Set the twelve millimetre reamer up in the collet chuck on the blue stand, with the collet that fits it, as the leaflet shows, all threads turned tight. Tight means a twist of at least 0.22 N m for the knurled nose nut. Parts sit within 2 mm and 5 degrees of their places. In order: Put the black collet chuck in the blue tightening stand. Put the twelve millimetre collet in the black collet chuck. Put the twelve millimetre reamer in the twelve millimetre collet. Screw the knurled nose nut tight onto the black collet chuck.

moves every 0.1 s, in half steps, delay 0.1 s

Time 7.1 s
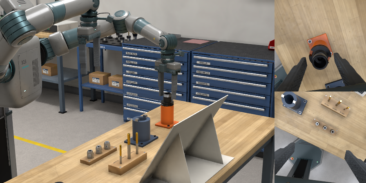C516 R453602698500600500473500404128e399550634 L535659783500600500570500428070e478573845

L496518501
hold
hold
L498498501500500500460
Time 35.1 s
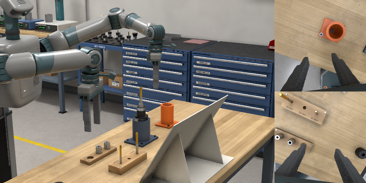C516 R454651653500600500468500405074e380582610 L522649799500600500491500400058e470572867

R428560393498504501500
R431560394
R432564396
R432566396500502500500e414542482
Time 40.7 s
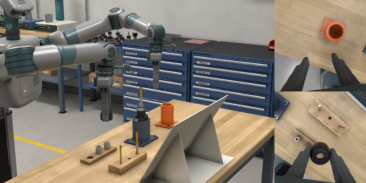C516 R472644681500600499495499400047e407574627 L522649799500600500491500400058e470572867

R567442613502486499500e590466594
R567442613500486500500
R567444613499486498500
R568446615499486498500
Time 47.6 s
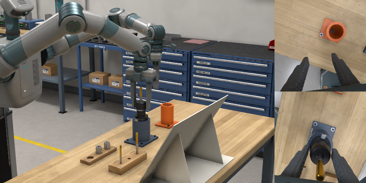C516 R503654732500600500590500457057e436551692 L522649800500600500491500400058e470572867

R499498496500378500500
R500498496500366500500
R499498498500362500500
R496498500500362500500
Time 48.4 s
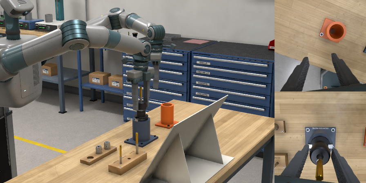C516 R503654732499600500551500586057e440566678 L522649800500600500491500400058e470572867

R497500499500362500500
R497498499500362500500
R496498500500360500500e508532493
R496498500500360500500
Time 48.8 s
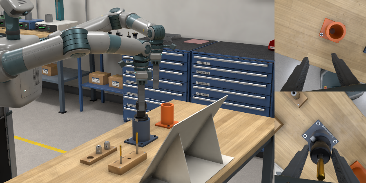C516 R503654732499600500474500596057e441572675 L522649800500600500491500400058e470572867

R496498500502360499500
R497498499502362499500
R499498498502362499500
R497500499500360500500e507528497
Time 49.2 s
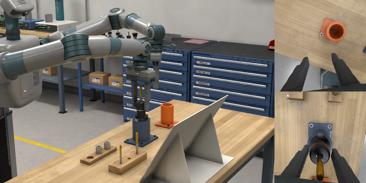C516 R503654732500600500412500548057e442576673 L522649800500600500491500400058e470572867

R497498499500360500500
R497498499500360500500
R496498500500360500500
R497498499500360500500
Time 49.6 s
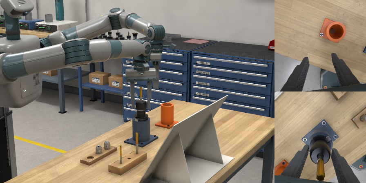C516 R503654732500600500405500469057e443580672 L522649800500600500491500400058e470572867

R495498498500360500500
R497498499500362500500e504520500
R497498499500362500500
R497498499500368500500
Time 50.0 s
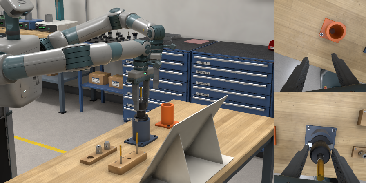C516 R503654732500600500456500410057e443583671 L522649800500600500491500400058e470572867

R497500499500404500500
hold
hold
hold
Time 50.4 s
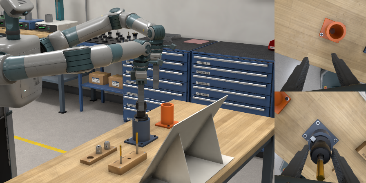C516 R503654732500600500506500400057e444585671 L522649800500600500491500400058e470572867

hold
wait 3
R494498496
hold
hold
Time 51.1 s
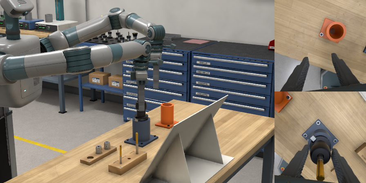C516 R503654732500600500507500400057e444585670 L522649800500600500491500400058e470572867

R497498497
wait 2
R497498497500500500460
R497498497500500500460
R497498497500500500460
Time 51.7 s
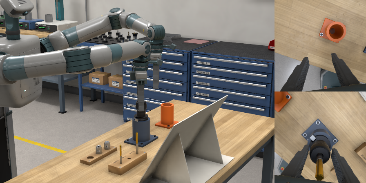C516 R503654732500600500507500400047e444585670 L522649800500600500491500400058e470572867

R497498497502500499490
R497498497500516500490
R497498497500558500490
R497498497500600500500e501488508
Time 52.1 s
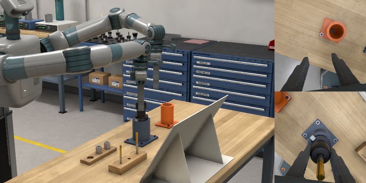C516 R503654732500600500497500400047e444585670 L522649800500600500491500400058e470572867

R497498497500628500500
R497498497500638500500
R497498497500640500500
R496498495500642500500
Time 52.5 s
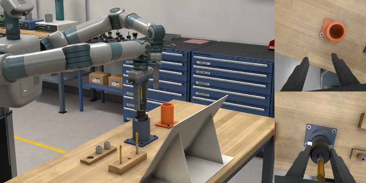C516 R503654732500600500430500429047e443582671 L522649800500600500491500400058e470572867

R496498495500642500500e497476510
R496498495500642500500
R495498493498642501500
R495498493498642501500
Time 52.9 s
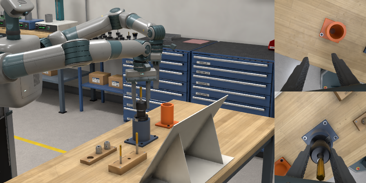C516 R503655732500600501400500502047e442578672 L522649800500600500491500400058e470572867

R493498494498642501500
R493498494498642501500
R493498494498642501500
R494498496498642501460e499476520
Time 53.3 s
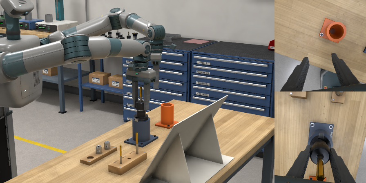C516 R503655732500600500433500574046e442574673 L522649800500600500491500400058e470572867

R494498496498642501490
R494498496501642502490
R494498496501642502490e498472522
R494498496501642502500
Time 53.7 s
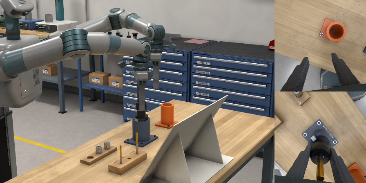C516 R503655732500600500508500600046e441569675 L522649800500600500491500400058e470572867

R495498498499642503500
R495498498499642503500
R495498498501642502500
R494498496500642500500
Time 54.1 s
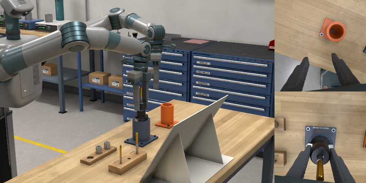C516 R503655732500600500578500563046e439563679 L522649800500600500491500400058e470572867

R494498496500642500500e497468536
R494498496500634500500
R495498498501616502500
R495498498500594500500
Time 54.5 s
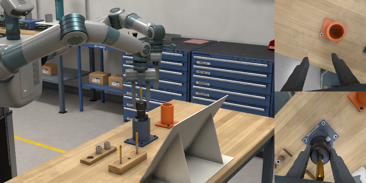C516 R503655732500600500599500485046e438557684 L522649800500600500491500400058e470572867

R495498498500572500500
R494498496500550500512
R494498496500530500500
hold
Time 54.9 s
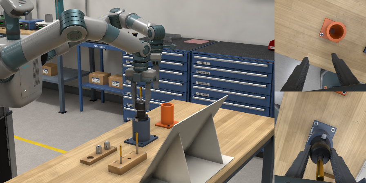C516 R503655732500600500591500459058e437555686 L522649800500600500491500400058e470572867

hold
R498498501500484500500
R499498503500442500500
R498498501500400500500
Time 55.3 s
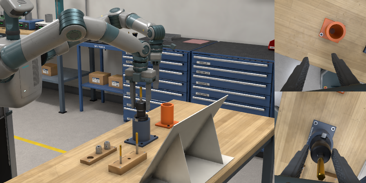C516 R503655732500600500594500466058e437555686 L522649800500600500491500400058e470572867

R497500499500374500500
R499498498500364500500
R499500498500360500500
R497498499500360500500
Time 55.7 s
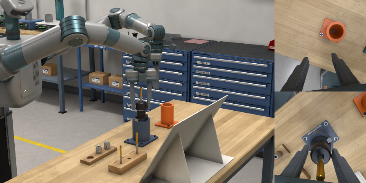C516 R503655732500600500587500549058e439562681 L522649800500600500491500400058e470572867

R497498499500360500500e512540482
R497498499500360500500
R497498499500360500500
R497500497500362500500
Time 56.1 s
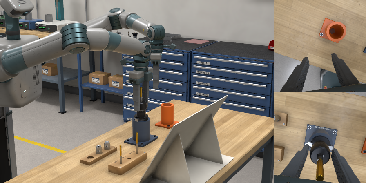C516 R503655732500600500534501594058e441567677 L522649800500600500491500400058e470572867

R497498497502362499500
R495498498502360499500e508532486
R496498500502360499500
R497498499500360500500
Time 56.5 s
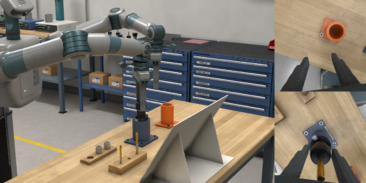C516 R503655732500600500456500590058e441572674 L522649800500600500491500400058e470572867

R497500499500360500500
R497498499500360500500
R497498499500360500500
R497498499500362500500e506526498
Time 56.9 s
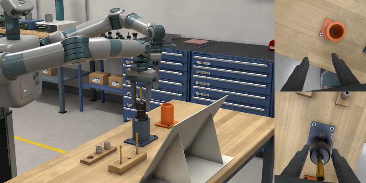C516 R503655732500600500405500530058e442577672 L522649800500600500491500400058e470572867

R497498499500362500500
R497498499500360500500
R497498499500360500500
R496498500500360500500
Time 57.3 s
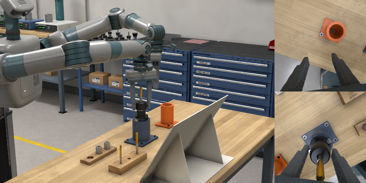C516 R503655732500600500412500452058e443581671 L522649800500600500491500400058e470572867

R497500497500360500500e504520499
R497498499500360500500
R497498497500360500500
R497498499500378500500
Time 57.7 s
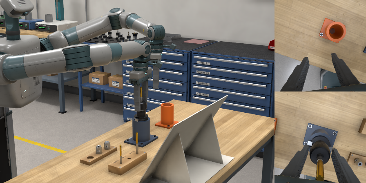C516 R503655732500600500474500403058e443584671 L522649800500600500491500400058e470572867

R497498499500420500500
R497498499500460500500
hold
hold
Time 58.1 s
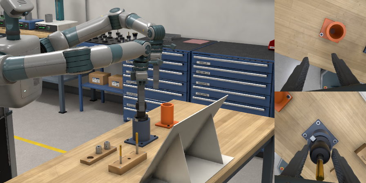C516 R503655732500600500510500400058e444586670 L522649800500600500491500400058e470572867

hold
R497498499500500500460
R497498499500500500460
R497498499500500500460
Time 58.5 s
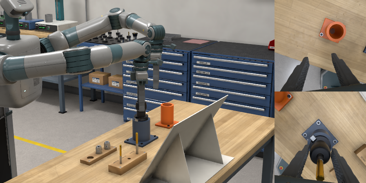C516 R503655732500600500510500400046e444586671 L522649800500600500491500400058e470572867

R497498497500502500490
R497498497500504500490
R497498497500538500490
R497498497500580500500
R497498497499618498500
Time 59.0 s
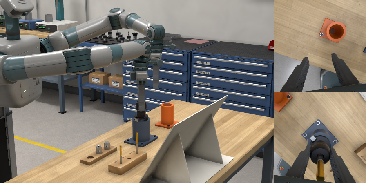C516 R503655732500600500492500400046e444585671 L522649800500600500491500400058e470572867

R497498497499636498500e498482505
R497498497500642500500
R497498497500642500500
R497498497500642500500
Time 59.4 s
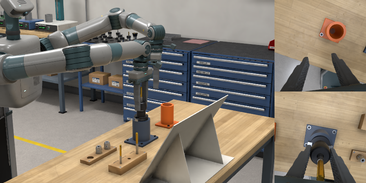C516 R503655732500600500430500428046e443582671 L522649800500600500491500400058e470572867

R497498497500642500500e500482511
R497498497500642500500
R497498497500642500500
R497498497500642500500
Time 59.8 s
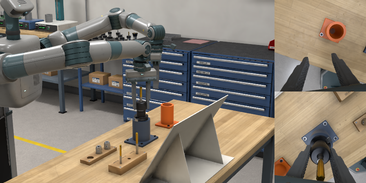C516 R503655732500600500400500502046e443578672 L522649800500600500491500400058e470572867

R497498497500642500500e499476515
R497498497500642500500
R495498498500642500500
R495498498500642500500
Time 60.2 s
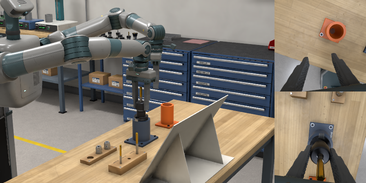C516 R503655732500600500433500574046e442574673 L522649800500600500491500400058e470572867

R495498498500642500500
R495498498500642500500e497472520
R495498498500642500500
R495498498500642500500
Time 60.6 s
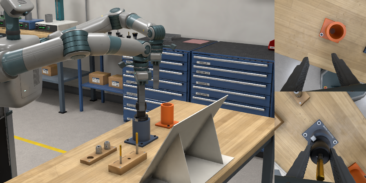C516 R503655732500600500508500600046e441569676 L522649800500600500491500400058e470572867

R495498498500642500500
R495498498500642500500
R495498498500642500500e497470531
R495498498500642500500
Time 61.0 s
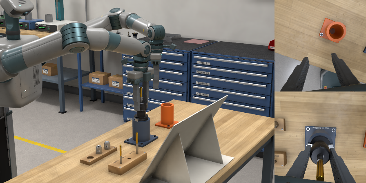C516 R503655732500600500578500562046e439563679 L522649800500600500491500400058e470572867

R495498498500640500500
R497498497500626500500
R497498497500606500500
R497498497498580501500
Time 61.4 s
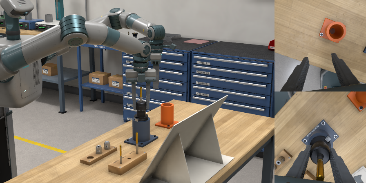C516 R503655732500600501599500490046e438558683 L522649800500600500491500400058e470572867

R497498497498560501512
R497498497500538500500
R497498499500516500500
R496498501500470500500
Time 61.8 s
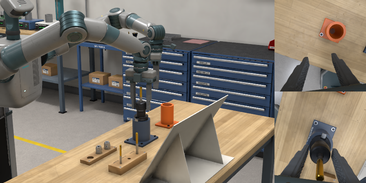C516 R503655732500600500590500457058e437556686 L522649800500600500491500400058e470572867

R496498501500422500500
R496498501500384500500
R497498499500368500500
R497500499500362500500
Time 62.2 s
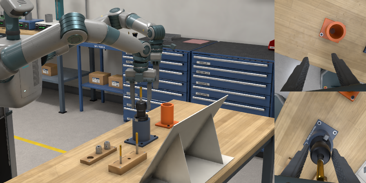C516 R503655732500600500600500500058e439560682 L522649800500600500491500400058e470572867

R497498499500360500500e511538479
R497500499500360500500
R497498499500360500500
R496500500500360500500
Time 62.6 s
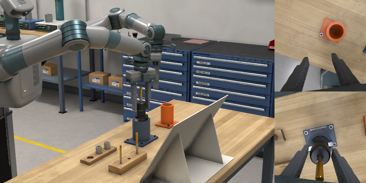C516 R503655732500600500562501578058e440566678 L522649800500600500491500400058e470572867

R497498499502360499500
R497498497502362499500
R497498497502362499500
R497498499500362500500e508532493
